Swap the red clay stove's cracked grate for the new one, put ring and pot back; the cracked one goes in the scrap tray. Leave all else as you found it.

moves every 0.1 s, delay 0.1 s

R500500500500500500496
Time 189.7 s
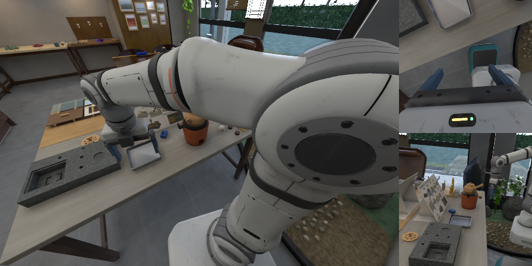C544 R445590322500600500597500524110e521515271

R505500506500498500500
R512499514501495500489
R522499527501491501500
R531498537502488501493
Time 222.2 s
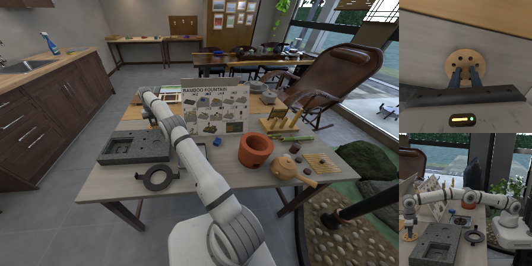C544 R421648431500600500594500534021e470588352

R501479500
R500479500
R500486499
R500494499
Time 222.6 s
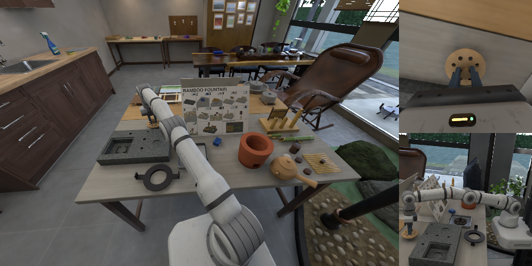C544 R421640431500600500594500534021e470589352

hold
hold
hold
R502488497
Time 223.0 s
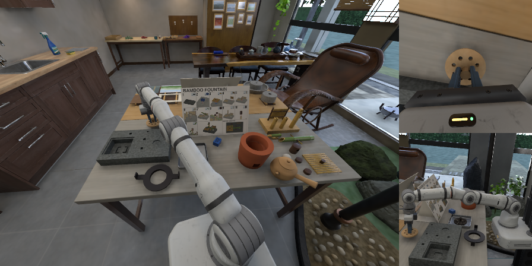C544 R421640431500600500594500534021e470589352

R504476493
R510463485500501500500
R515459477500502500500
R523466470500503500500
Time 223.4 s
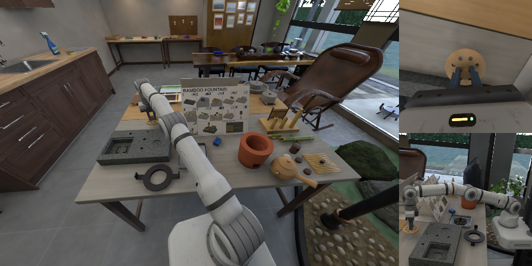C544 R422632428500600500594500534021e472579349

R528477464500504500500
R533487460499504500500
R536490456499504500500
R538491455499504500500
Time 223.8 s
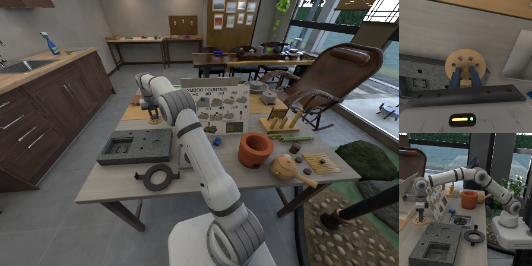C544 R432622415500600500596500529021e481551336

R539492455500504500500
R540492457500504499500
R542492459499504499500
R544491462499504499500
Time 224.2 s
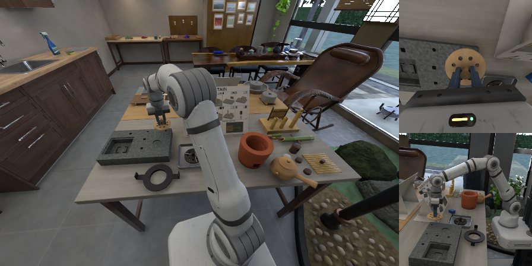C544 R447619397499600501597500524021e493533320

R546492465499504500500
R549492467499504500500
R550492471499504500500
R552492474500504499500
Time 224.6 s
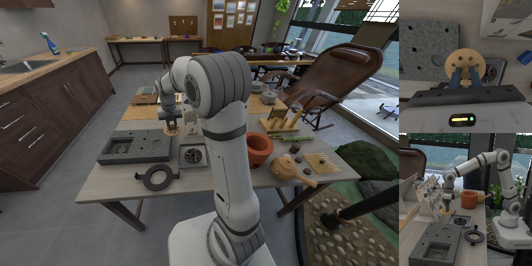C544 R465616382499600500598501518021e505523305

R553492477500503499500
R555493480500503499500
R556493483499503500500
R556494487499503499500
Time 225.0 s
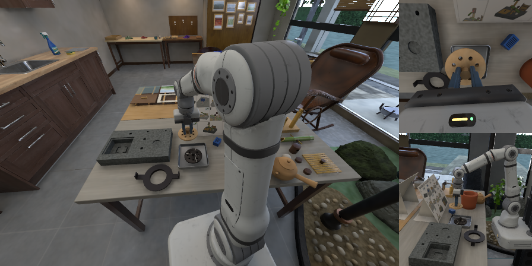C544 R486613372499600501599500513021e515517291

R557493489500503499500
R558494492500503499500
R559494493
R559494495499502499500
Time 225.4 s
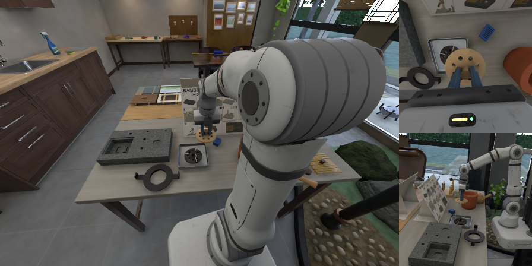C544 R511610366499600500600501509021e522515280

R558494495500503499500
R558495494500503499500
R559496494500503500500
R559496495
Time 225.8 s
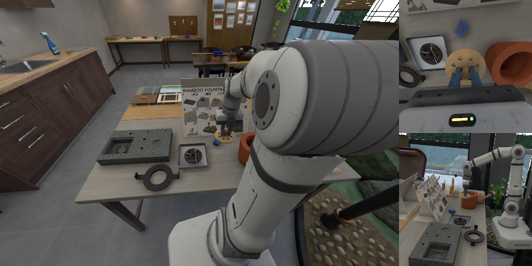C544 R534609363499600500600501505021e523515277

R560497495500502499500
R558501495500502499500
R556505495500503499500
R545509496
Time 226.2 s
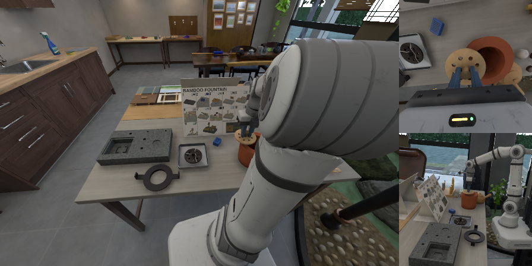C544 R557609359499600501600501502021e526515280

R530512498499501499500
R515510500
R506505501
hold
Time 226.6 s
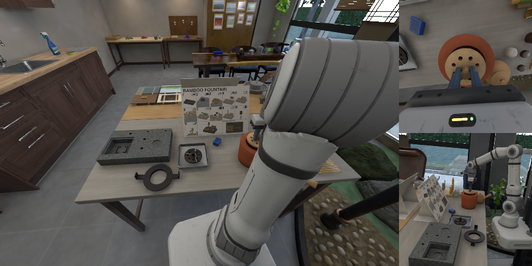C544 R567613358500600500600500500021e528516283

hold
R500500500
R500501500
R500504500
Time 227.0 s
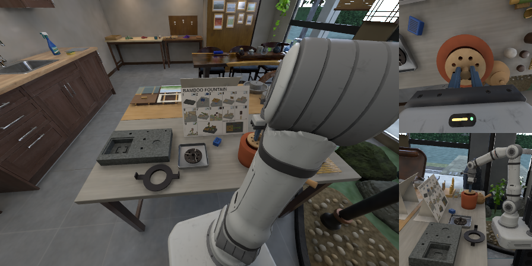C544 R568613358500600500600500501021e529516283

R500507500
R499510500
R499512500
R500514500
